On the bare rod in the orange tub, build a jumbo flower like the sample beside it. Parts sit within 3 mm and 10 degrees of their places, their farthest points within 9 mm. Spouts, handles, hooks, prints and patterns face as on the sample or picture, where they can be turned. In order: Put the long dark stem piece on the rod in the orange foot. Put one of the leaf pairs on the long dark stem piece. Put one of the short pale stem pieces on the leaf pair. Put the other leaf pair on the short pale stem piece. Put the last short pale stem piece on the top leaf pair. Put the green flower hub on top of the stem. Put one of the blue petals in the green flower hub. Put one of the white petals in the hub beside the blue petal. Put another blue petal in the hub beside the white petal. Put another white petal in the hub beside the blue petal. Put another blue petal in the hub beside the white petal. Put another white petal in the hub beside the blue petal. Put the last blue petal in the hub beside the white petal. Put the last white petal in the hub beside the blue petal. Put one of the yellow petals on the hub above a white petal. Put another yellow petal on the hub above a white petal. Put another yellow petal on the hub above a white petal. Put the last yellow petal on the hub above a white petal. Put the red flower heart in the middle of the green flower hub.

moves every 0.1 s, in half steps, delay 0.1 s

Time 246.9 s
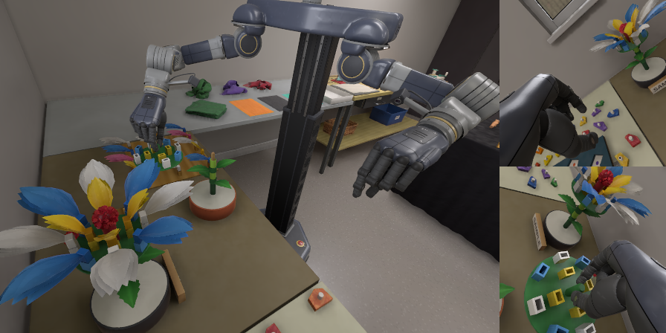C535 R440590402499600499488499401002t515535624i516559625m507545563r490542556l478542551e424553503 L554565333470594483582535546019t515477625i515429626m507456574r490460566l479461559e644544406

R582452533502488498500e496476489
R580462531502488500500e496484489
R567476527500490500500e500490486
R555490523500492498500e499494492
R557500523500492498500
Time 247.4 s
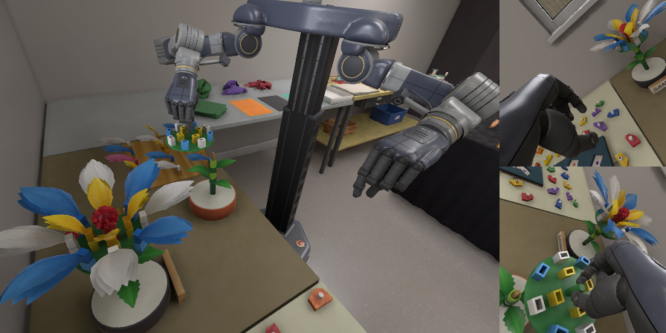C535 R462578409499600500499500400002t515535624i516559625m507545563r490542556l478542551e423547501 L554565333470594483582535546019t515477625i515429626m507456574r490460566l479461559e644544406

R563506524500490500500
R553514521500492500500
R534518515500494498500
R515512508500496498500
R503504505
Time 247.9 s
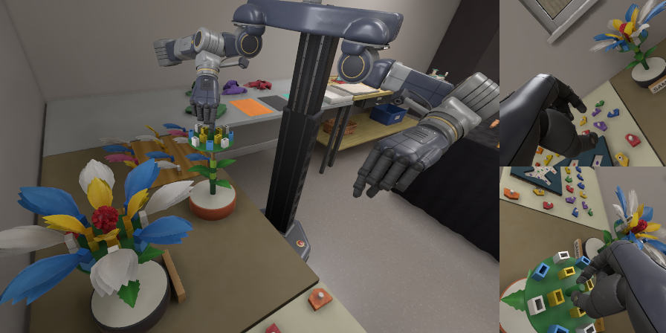C535 R476581414500600500507500400002t515535624i516559625m507545563r490542556l478542551e424548499 L554565333470594483582535546019t515477625i515429626m507456574r490459566l479461559e644544406

hold
hold
hold
hold
R498498502
hold
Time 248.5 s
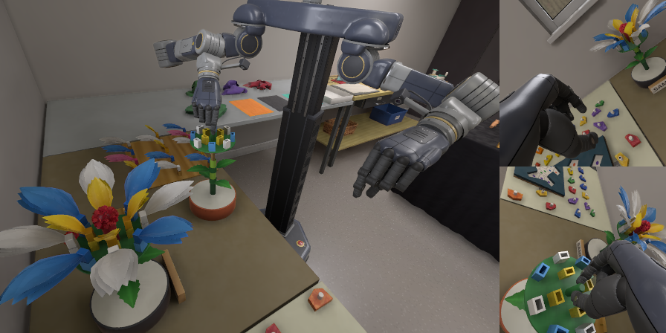C535 R476581414500600500507500400002t515535624i516559625m507545563r490542556l478542551e424549499 L554565333470594483582535546019t515477625i515429626m507456574r490460566l479461559e644544406

R497498504
hold
hold
hold
R501508504498500502500t502511497i502490497r500501500
